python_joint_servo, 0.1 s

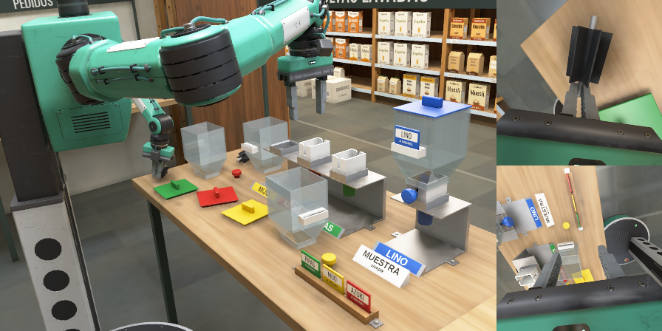R joints 105 68 -94 115 99 -96 -55, 500 -360 440, 0 0 -100, -98 -21 0, 60. L joints 62 84 -124 119 53 -54 -66, 217 481 36, -20 11 -97, 86 -45 -23, 8. Torso joints 744. Base. Camera 106 -1285 710, 25 90 -36, 95 -29 -8
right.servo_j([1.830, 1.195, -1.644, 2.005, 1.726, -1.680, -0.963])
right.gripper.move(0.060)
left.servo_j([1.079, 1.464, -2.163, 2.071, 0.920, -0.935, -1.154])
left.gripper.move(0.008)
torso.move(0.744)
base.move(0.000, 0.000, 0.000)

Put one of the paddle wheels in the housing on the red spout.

right.servo_j([1.829, 1.194, -1.645, 2.003, 1.726, -1.680, -0.964])
left.servo_j([1.106, 1.462, -2.124, 2.163, 0.930, -1.035, -1.105])
left.gripper.move(0.000)
